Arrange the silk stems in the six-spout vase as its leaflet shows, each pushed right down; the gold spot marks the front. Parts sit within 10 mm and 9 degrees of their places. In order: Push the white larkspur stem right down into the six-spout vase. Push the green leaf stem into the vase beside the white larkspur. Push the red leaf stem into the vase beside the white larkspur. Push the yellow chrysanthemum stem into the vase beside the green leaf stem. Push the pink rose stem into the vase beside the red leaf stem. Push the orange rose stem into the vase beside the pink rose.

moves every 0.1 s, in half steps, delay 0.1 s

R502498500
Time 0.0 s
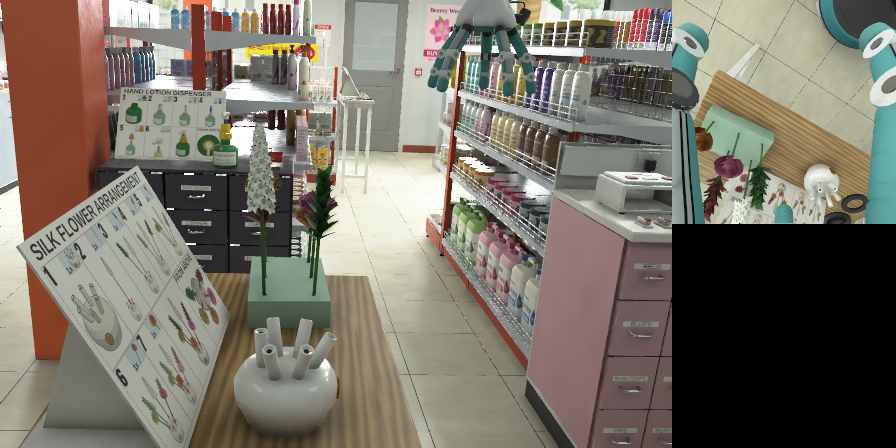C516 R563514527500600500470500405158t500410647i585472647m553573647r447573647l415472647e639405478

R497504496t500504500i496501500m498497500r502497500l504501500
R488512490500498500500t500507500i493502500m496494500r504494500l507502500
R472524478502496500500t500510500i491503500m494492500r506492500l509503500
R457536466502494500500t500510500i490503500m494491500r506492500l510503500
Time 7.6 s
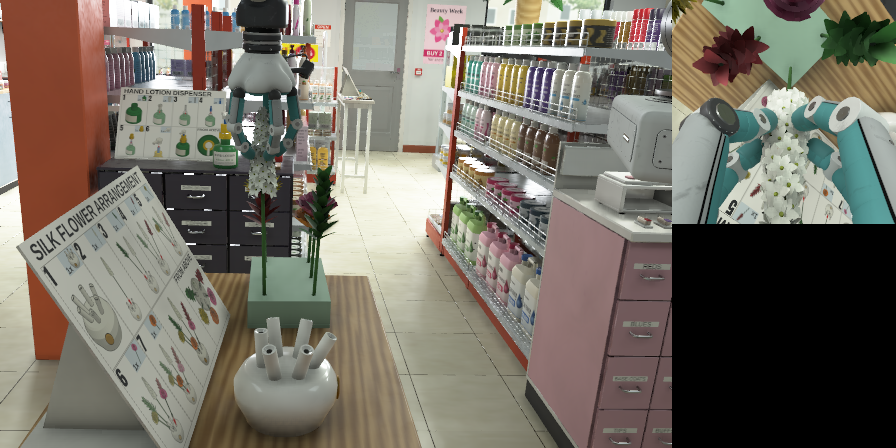C516 R472537495500600507491507401032t500478647i522492646m515520647r485520647l478494646e563429477

R500426486500498500500
R501440464500496498500
R503460441500494498500
R506474420500492498500
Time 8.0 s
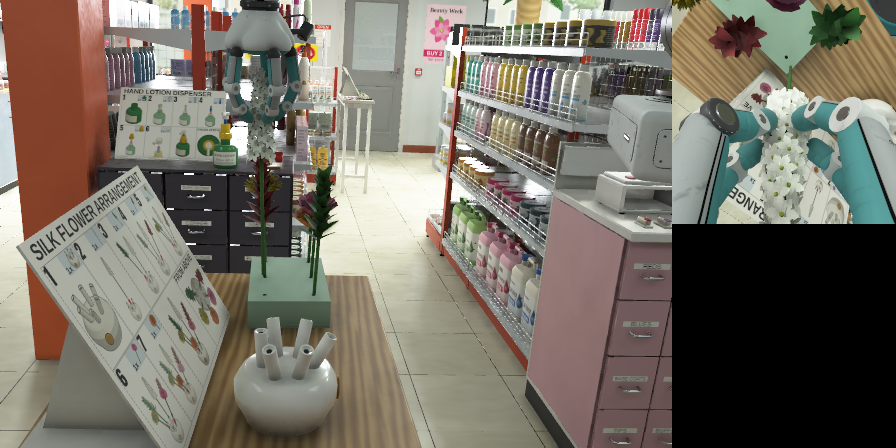C516 R472525487501600507494507400032t500478647i522492646m515520647r485520647l478494646e566424473

R508480406499488496500
R509482400499488496500i484507491r512485490l517504490
R509484400497488496500
R509480400495488497500
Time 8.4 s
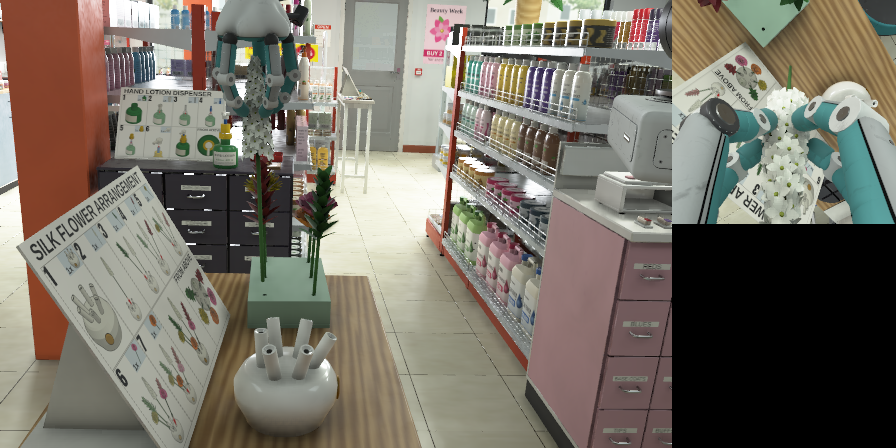C516 R473521465503600507503507400032t500478647i523492646m515520647r485520646l479494646e568423465

R508474402496488499500
R510468404496490499500
R510464405496490499500
R511464413496490499500
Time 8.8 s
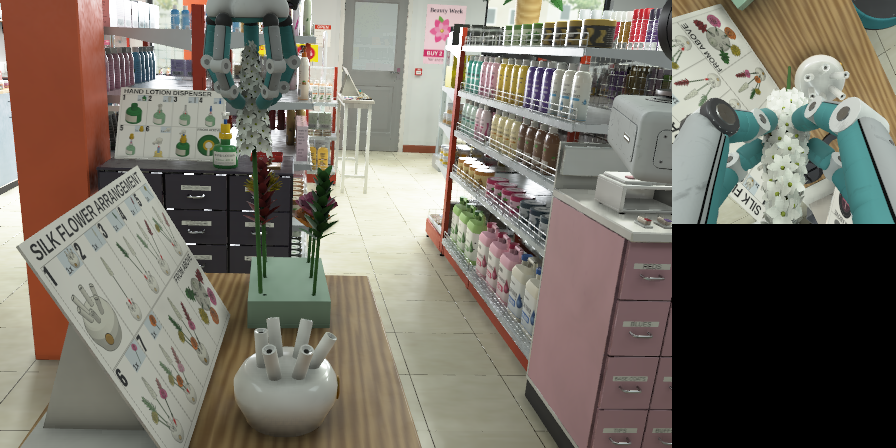C516 R475515444504600505511505401032t500478647i523492646m515520647r485520646l479494646e569422457

R509468424498492500500
R507480440498494500500i484508491r512485490l517503491
R508494458498494498500
R507506479
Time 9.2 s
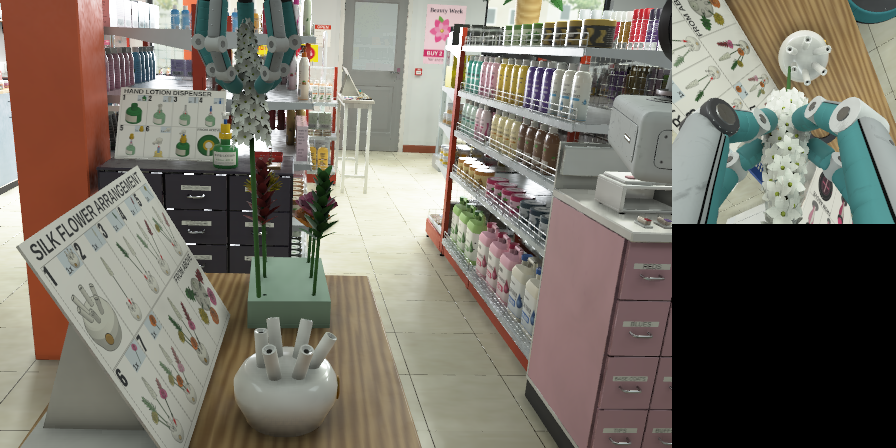C516 R476511429504600504517503401032t500478647i523493646m515520647r485520646l479494646e570422452

R505512493
R506508499498500500500
hold
hold
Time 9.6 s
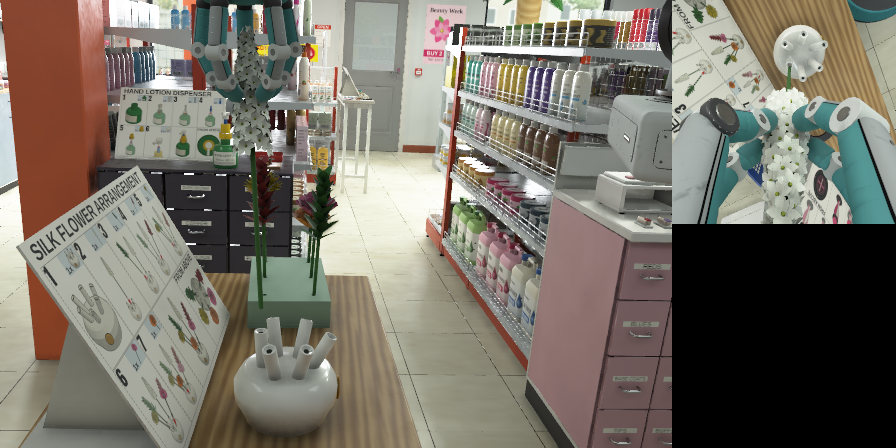C516 R477513428504600503517502401032t500478647i523493646m515520647r485520646l479494646e570423451

hold
R502506502
R500516502
R502526502
R504530501498500502500
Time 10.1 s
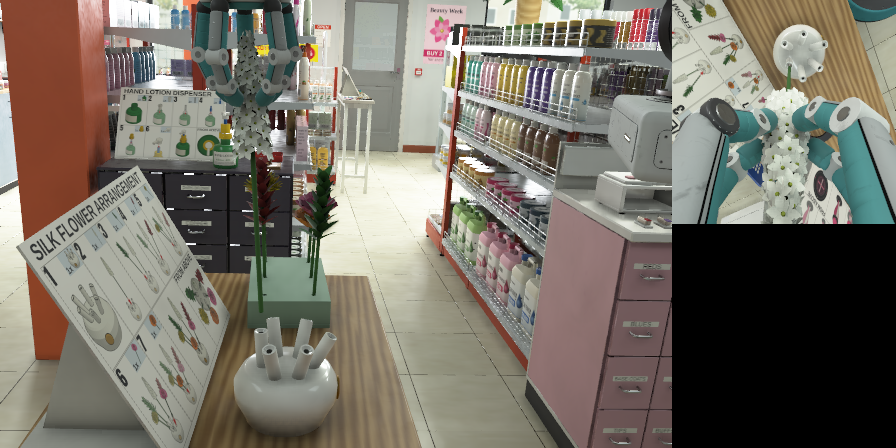C516 R476516428504600503517502401032t500478647i523493646m515520647r485520646l479494646e568424451

R504528501
R505524503
R507528503
R506532501
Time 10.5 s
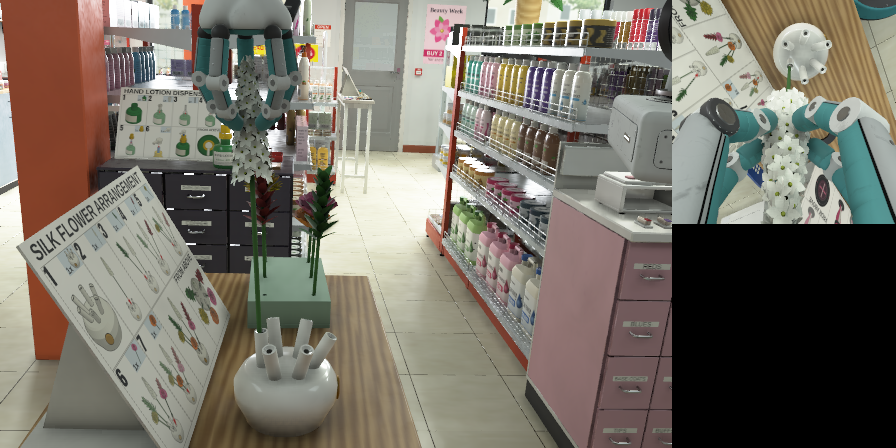C516 R477522428503600503517502401032t500478647i523493646m515520647r485520646l479494646e567425451

R506536501
R506536501
R506530501
R504520501
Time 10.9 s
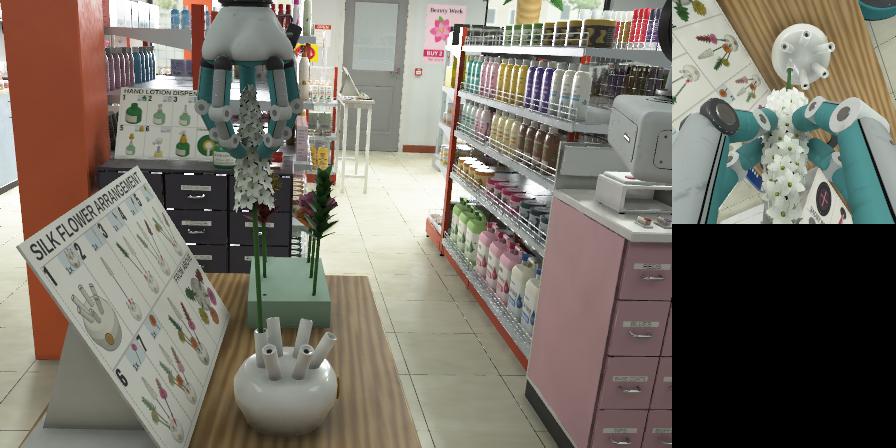C516 R477531428503600503517502401032t500478647i523493646m515520647r485520646l479494646e566427450

R505510503
hold
hold
Rt500513494i483509490m487484490r513485490
